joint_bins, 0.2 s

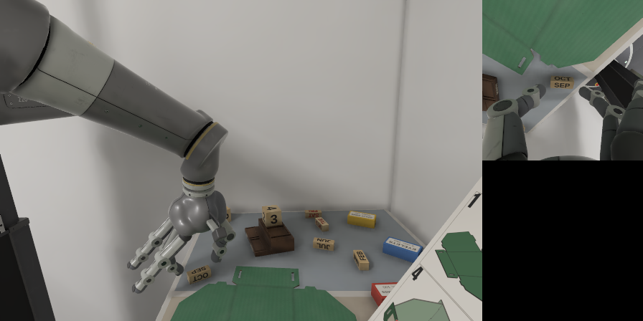R joints 58 93 56 119 103 -68 44, 417 36 49, -16 17 -97, -83 -56 4, 63, tips 0 -44 176, 30 125 156, 0 42 178, -30 125 157. Torso joints 966. Base. Camera 582 -465 392, -11 96 -24, 99 10 -6

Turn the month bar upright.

100 114 119 149 88 110 203 103 128 128 128 128 128 128 128 128 128 128 128 128 126 128 128 128
